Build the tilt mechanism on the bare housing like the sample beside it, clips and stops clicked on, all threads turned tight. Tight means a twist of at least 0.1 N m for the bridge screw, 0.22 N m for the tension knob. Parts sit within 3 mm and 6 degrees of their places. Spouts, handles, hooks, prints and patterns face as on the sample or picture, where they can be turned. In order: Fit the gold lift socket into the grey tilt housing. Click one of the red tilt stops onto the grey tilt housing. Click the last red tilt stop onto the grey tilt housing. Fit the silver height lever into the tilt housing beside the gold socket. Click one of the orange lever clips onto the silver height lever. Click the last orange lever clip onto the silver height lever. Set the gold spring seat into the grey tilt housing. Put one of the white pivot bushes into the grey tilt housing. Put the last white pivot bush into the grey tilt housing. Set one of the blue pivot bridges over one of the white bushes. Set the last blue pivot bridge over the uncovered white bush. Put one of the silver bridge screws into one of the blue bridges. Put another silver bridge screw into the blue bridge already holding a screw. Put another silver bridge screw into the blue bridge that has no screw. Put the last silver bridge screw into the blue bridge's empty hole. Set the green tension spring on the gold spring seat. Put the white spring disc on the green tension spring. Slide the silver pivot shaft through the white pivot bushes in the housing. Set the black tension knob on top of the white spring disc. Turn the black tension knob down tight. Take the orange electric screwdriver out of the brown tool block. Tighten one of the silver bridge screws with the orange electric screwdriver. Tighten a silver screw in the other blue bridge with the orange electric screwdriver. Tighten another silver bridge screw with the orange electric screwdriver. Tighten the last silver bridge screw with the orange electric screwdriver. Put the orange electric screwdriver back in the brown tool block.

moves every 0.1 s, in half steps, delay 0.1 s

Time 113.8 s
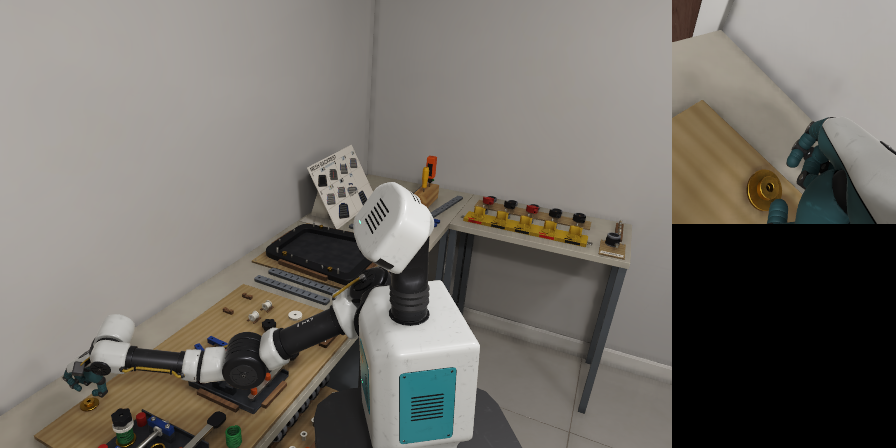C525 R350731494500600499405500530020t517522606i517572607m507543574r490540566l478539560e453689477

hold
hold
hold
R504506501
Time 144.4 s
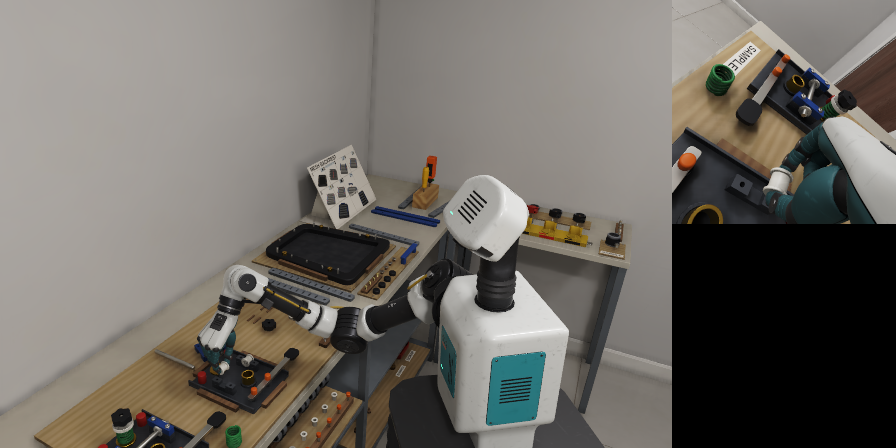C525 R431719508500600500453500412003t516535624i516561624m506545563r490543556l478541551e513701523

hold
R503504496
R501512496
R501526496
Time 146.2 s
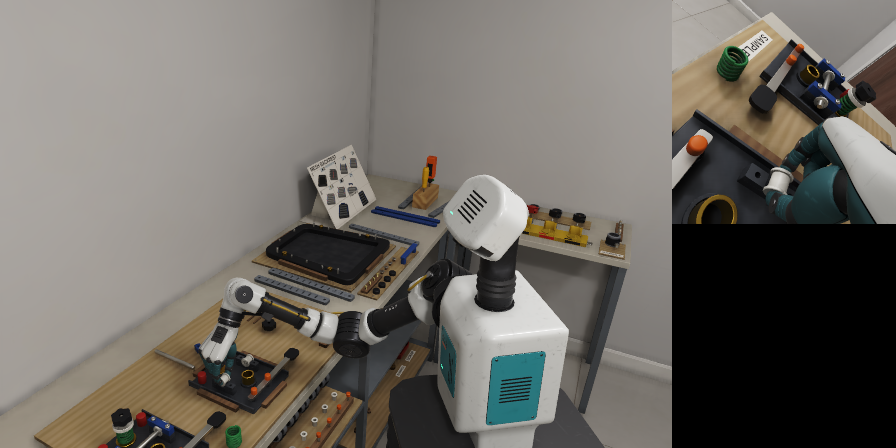C525 R431729509500600500455500410003t516535624i516561624m506545563r490543556l478541551e514703522

R503506496
R502504498
hold
hold
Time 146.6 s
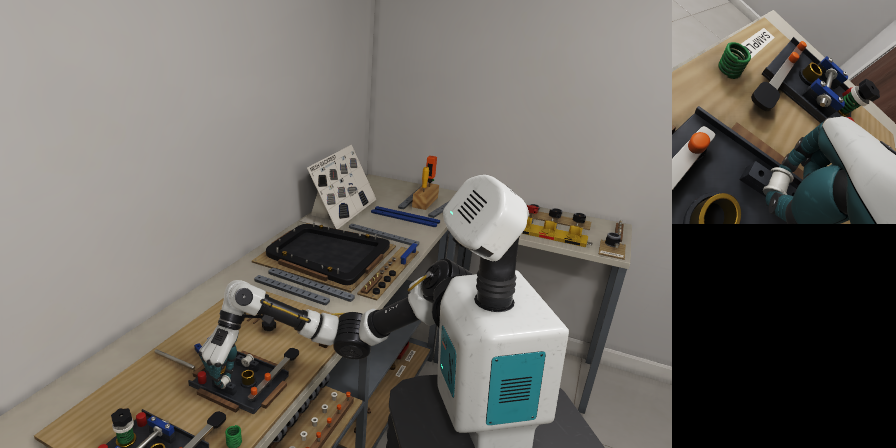C525 R431731509500600500455500410003t516535624i516561624m506545563r490543556l478541551e515704521

hold
Rt501507498i500495499
Rt499500500i500499500
Rt500498500i500502500
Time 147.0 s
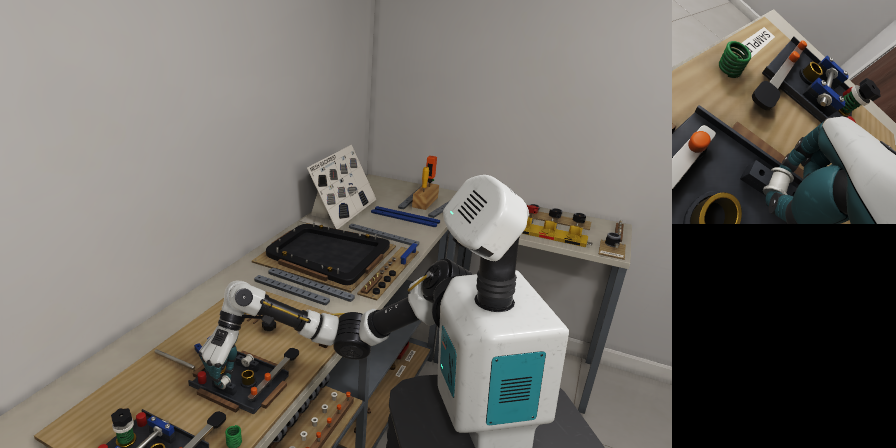C525 R431731509500600500455500410003t516535624i516561624m506545563r490543556l478541551e515704521

Rt500496500i500504500
Rt500487500i500511500m500500502r500499502l500499501
Rt500474500i500527500m500499506r500497503l501497503
Rt500472500i500527500m500500507r500498506l501498505
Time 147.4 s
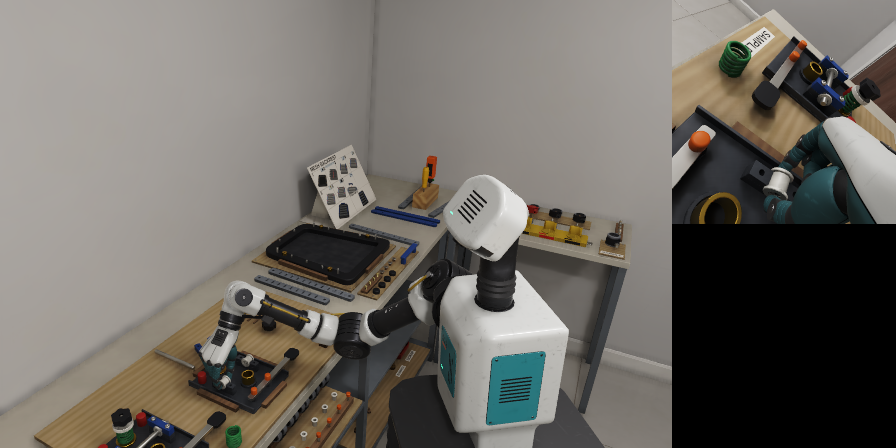C525 R431731509500600500455500410016t516526624i516570625m506544564r490542557l478541552e515704521

Rt499480500i499517500m500500506r500499504
Rm500500506r500500503
Rr500500502l500500502
Rr500500502
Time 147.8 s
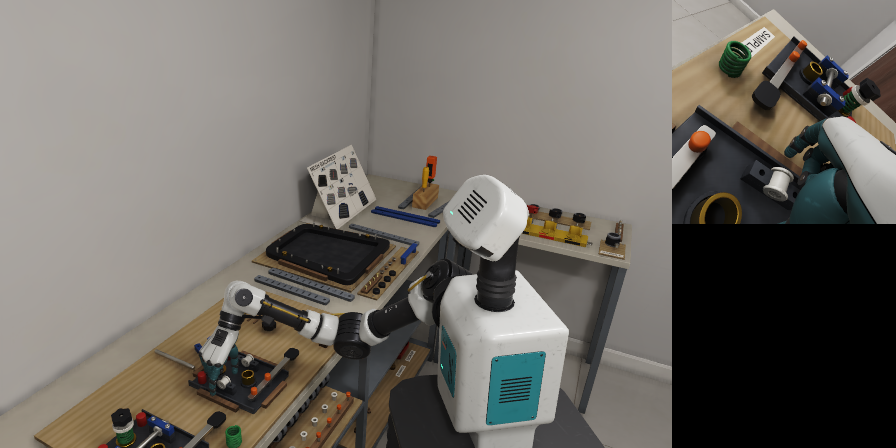C525 R431731509500600500455500410052t515502624i515592625m506544572r490540562l479539556e515704521

Rr500500502l500500502
R502488498r500500502
R502476498r500500502l501500502
R499454506r500500502
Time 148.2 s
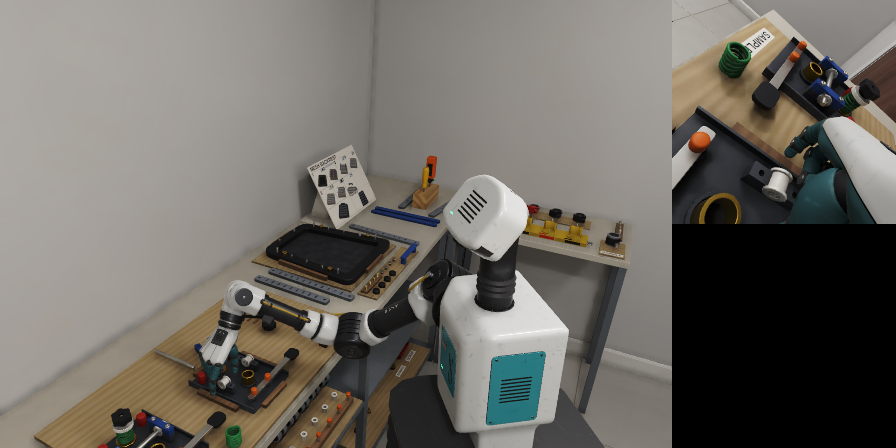C525 R431731509500600500455500411052t515501624i515592625m506544574r490540564l478539558e515704521

R497432516
R493428525500506500500
R493446527500518500500
R493466527500532500500
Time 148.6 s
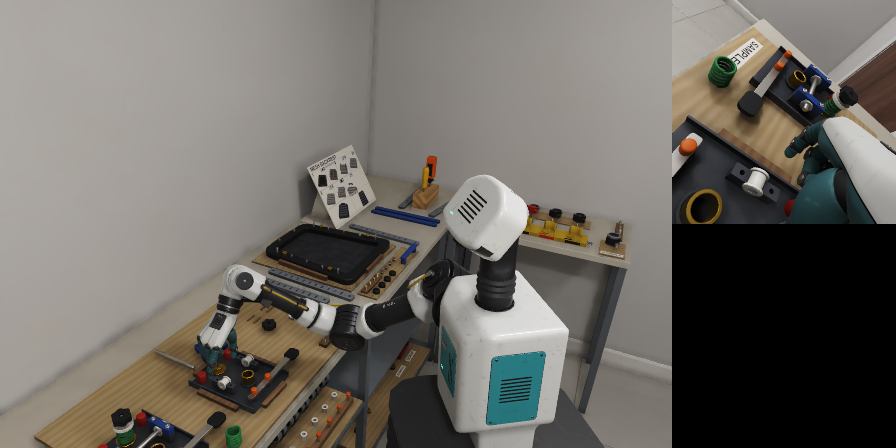C525 R430719512500600500453500412052t515501624i515592625m506544574r490540566l479539560e512700524

R493480525500538500500
R493486527500542500500
R492490529500542500500
R492494531502544500500
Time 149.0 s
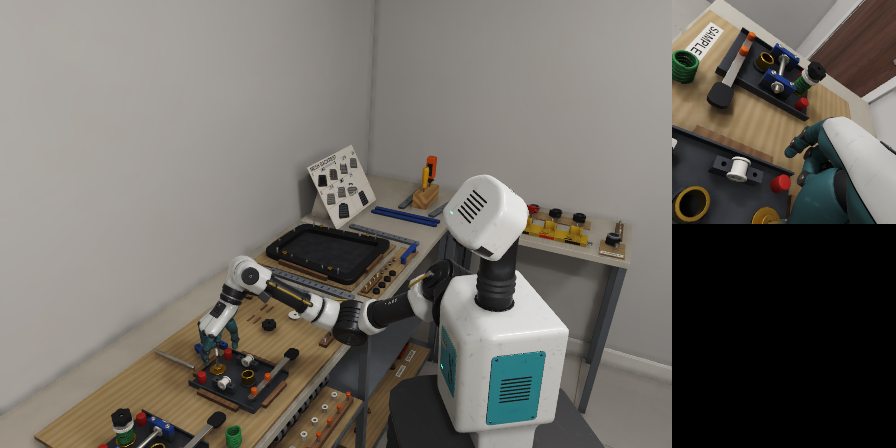C525 R428716517500600500435500424052t515501624i515592625m506544574r490540566l479539560e514699528

R491498535502544500500
R489500537502542502500
R489502539500542500500
R488504540500542500500
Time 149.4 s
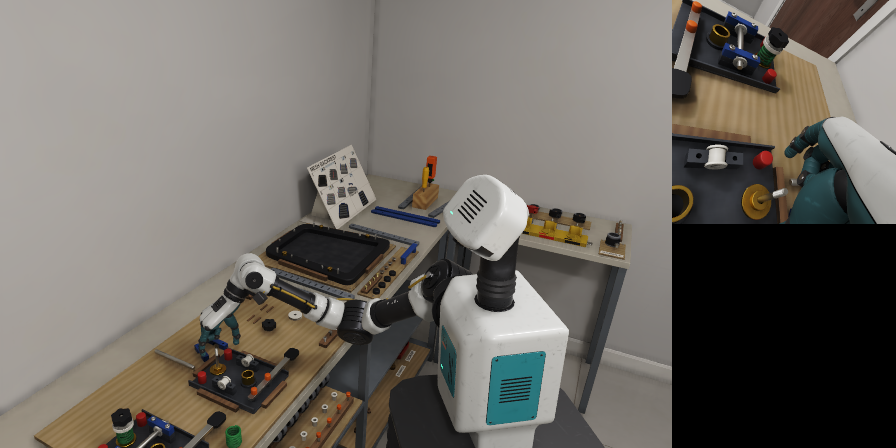C525 R426716525500600500414500448052t515501624i515592625m506544574r490540566l479539560e517700530

R488504540500544500500
R488504540502542500500
R488504540502542500500
R488506540502542500500
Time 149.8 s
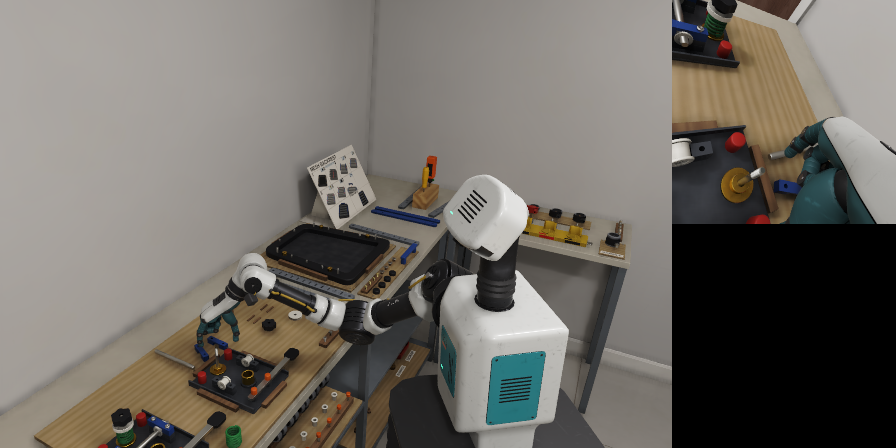C525 R423718533501600500403500475052t515501624i515592625m506544574r490540566l479539560e519700531

R488506540500544500500
R488506542500544500500
R487506544502542502500
R488510542502542500500
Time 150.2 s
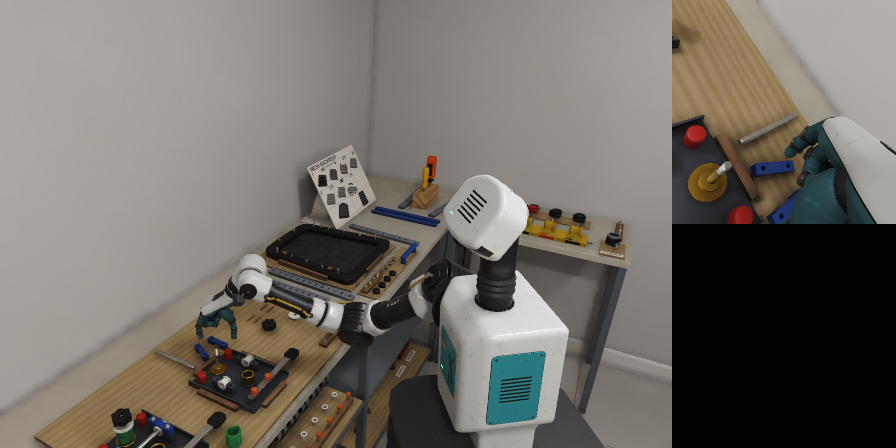C525 R420720542501600499400501504052t515501624i515592625m506544574r490540566l479539560e518701529

R489512539502542500500
R489512535502542500500
R492514531502542500500
R492518529502540500500
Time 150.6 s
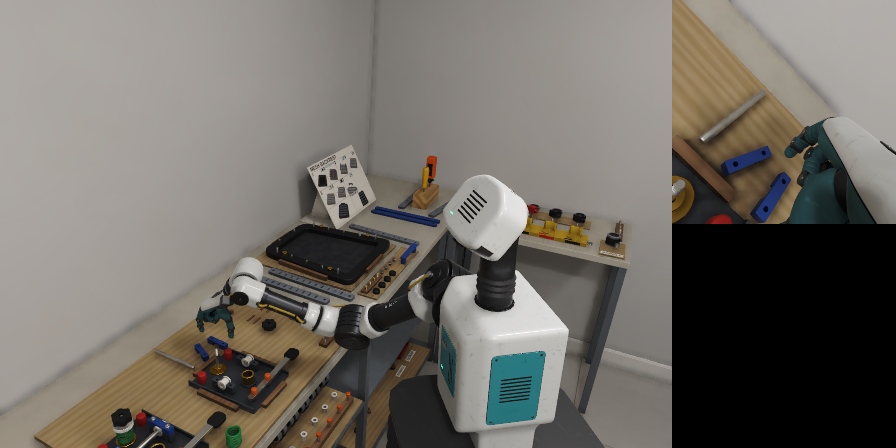C525 R418723549500600500405500531052t515501625i515592625m506544574r490540566l479539560e515701526

R493526525500534500500
R496532522500524500500
R497532514
R501524506
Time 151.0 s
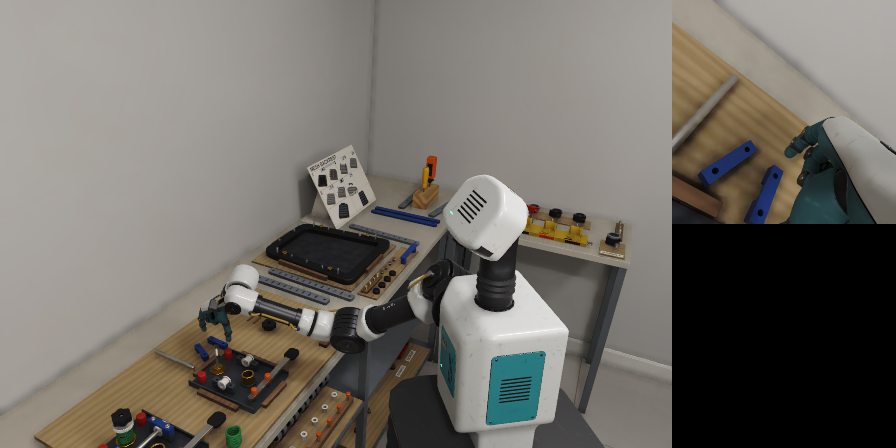C525 R416729554501600500413501550052t515501625i515592625m506544574r490540566l479539560e513701523

hold
R502500498
hold
hold
R502502500500502502500
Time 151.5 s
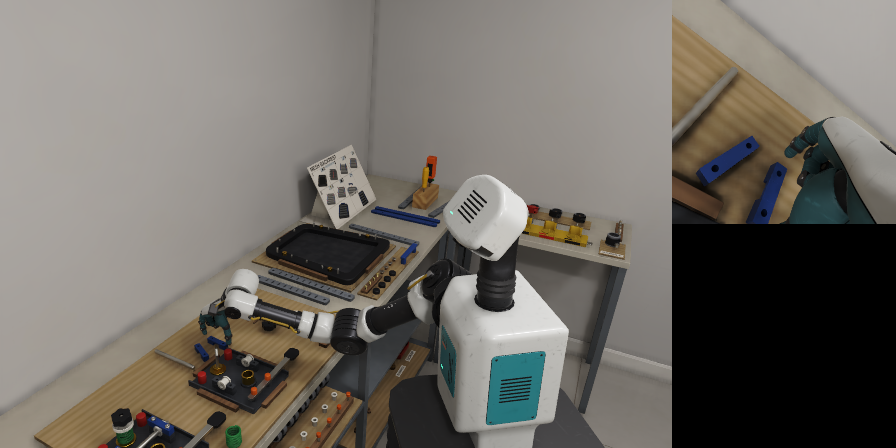C525 R416731555501600500413501550052t515501625i515592625m506544574r490540566l479539560e513701522

R501508504500504502500
R501514504
R499516504502502500500
R498512502
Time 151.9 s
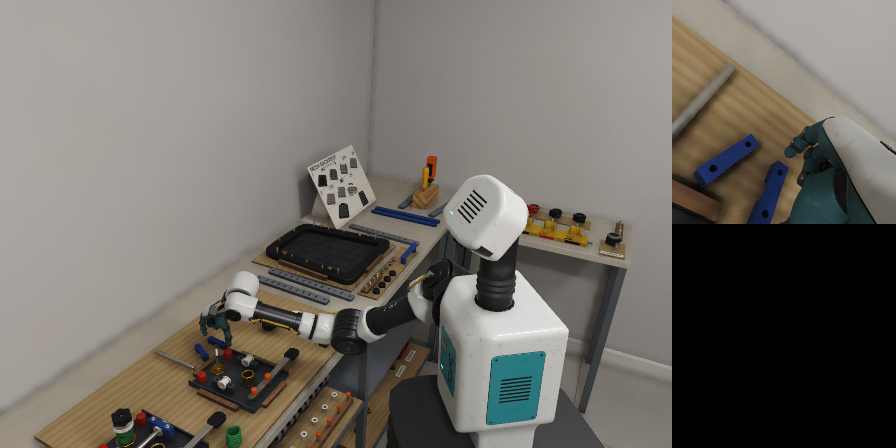C525 R416734556500600500414500552052t515501625i515592625m506544574r490540566l479539560e513702522

R496508501
R496500499500500500500
hold
hold
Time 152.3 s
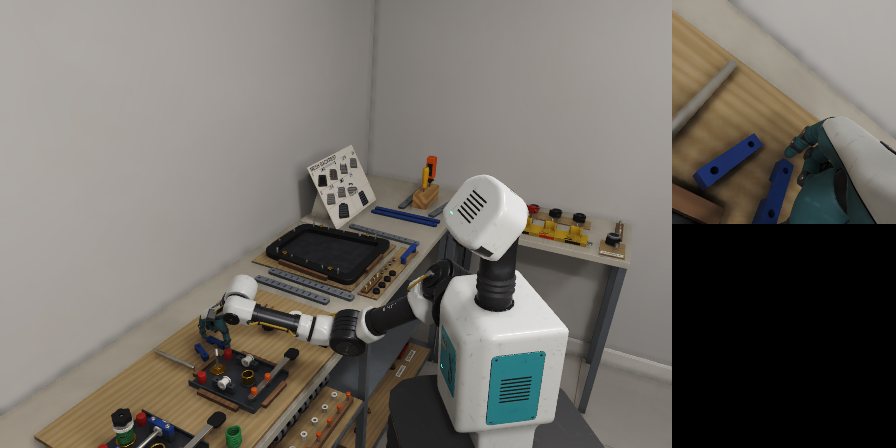C525 R415736556500600500415500552052t515501624i515592625m506544574r490540566l479539560e512701521

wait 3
Rt500504500i500494500
hold
Rt500504500i500495500
Rt500504500i500494500
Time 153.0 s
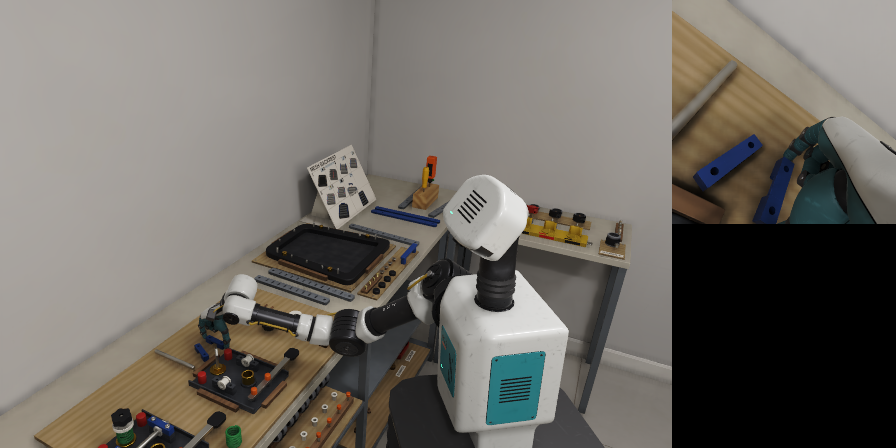C525 R415736556500600500415500552046t515504624i515587625m506544574r490540566l479539560e512701521

Rt500504500
Rt501500500i500499500
Rt501507500i501494500m500500499r500500499l500500499
Rt500514500i501487500m500500497r500500497l500500498
Rt500519499i501482499l501500497
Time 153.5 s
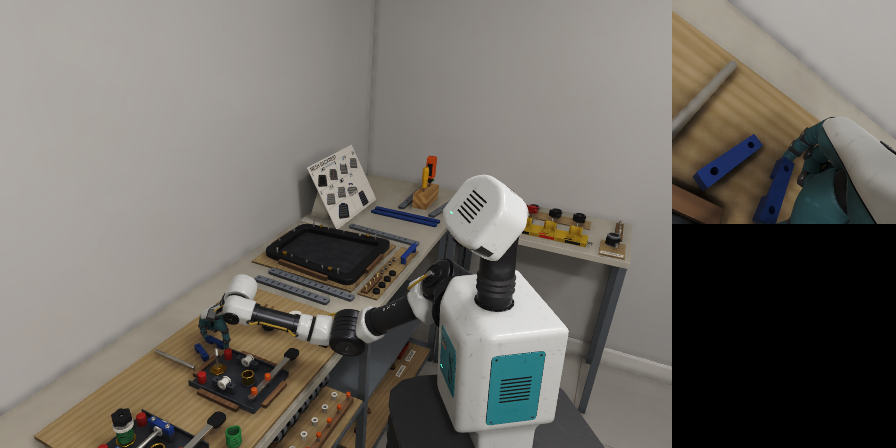C525 R415736556500600500415500552043t515506624i515584625m506544573r490540566l479539559e512701521

Rm500500497r500500497
R504492499t501518499i502482498m500500497r500500497l501501497
R505480497m500500497
R512464490m500500497r500500497l500500498
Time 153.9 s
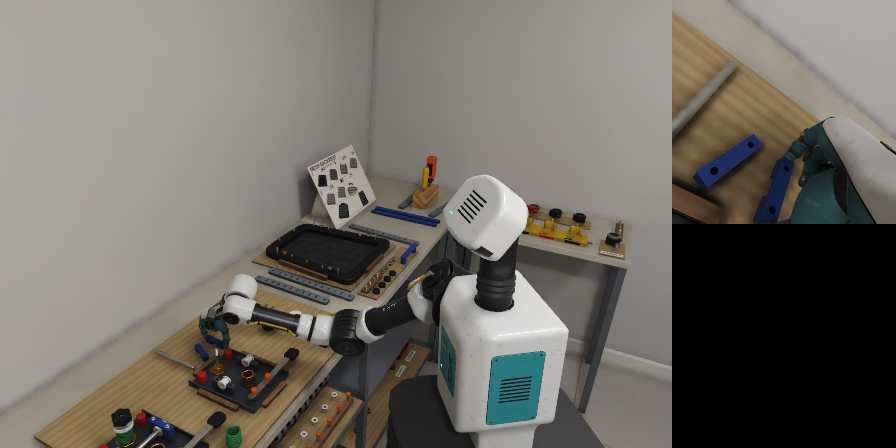C525 R415736556500600500415500552042t515507624i515584626m506544570r490540562l479539556e512701521

R525442476m500500497r500500497l500500498
R544436460500498500500
R564442441500496500500m500500497r500501497l500501498
R577458427500494500500
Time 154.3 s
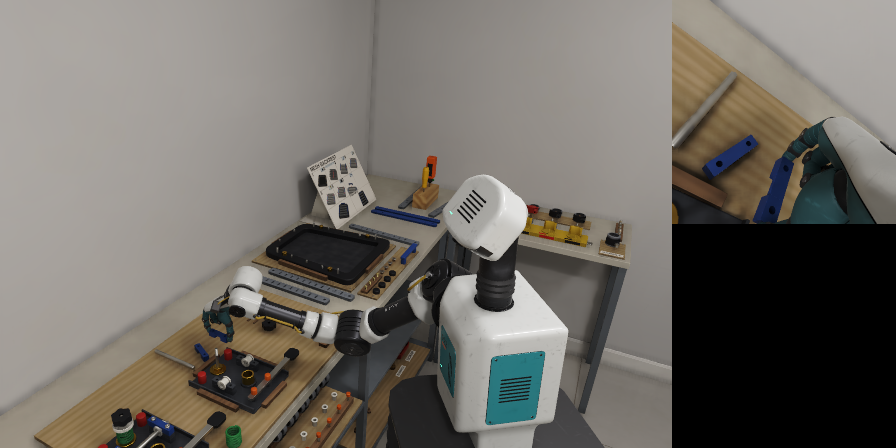C525 R420726551499600500414499551042t515507625i515583626m506544566r490540559l479540553e515703523

R585468421498494498500
R584480422498494498500m500501498r500501499l500501499
R577494427498494498500
R562508441
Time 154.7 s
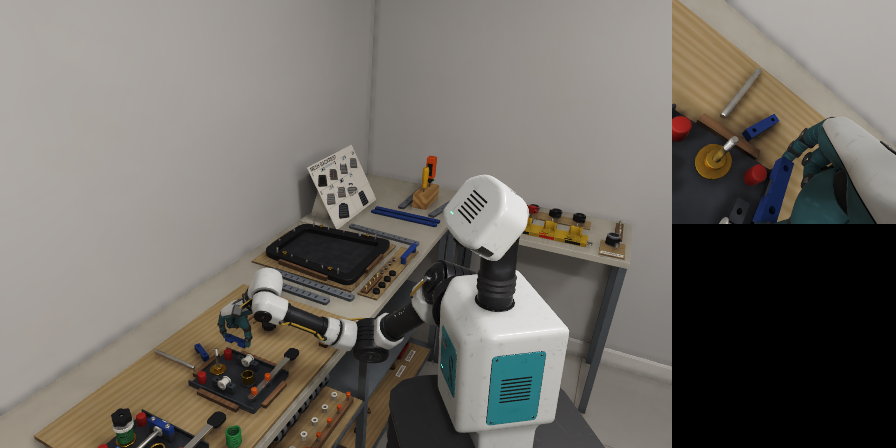C525 R434721539500600500413499549042t515507625i515583626m506544564r490541557l478541552e527710525

R540516461t502519499r499501499l500501499
R520516481
R508510491500498500500
R503502496500498500500
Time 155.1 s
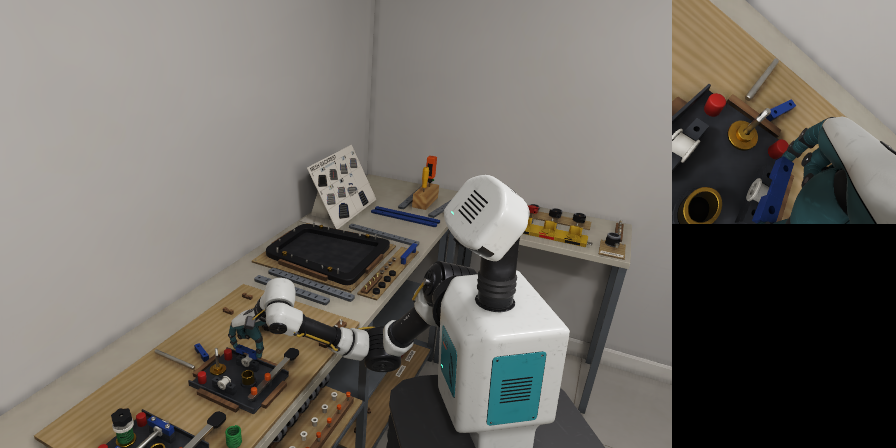C525 R443724531500600500412500547043t515507625i515583626m506545563r490542556l478542551e534715522

hold
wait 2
R500498500
R498504500
R498506500500498500500
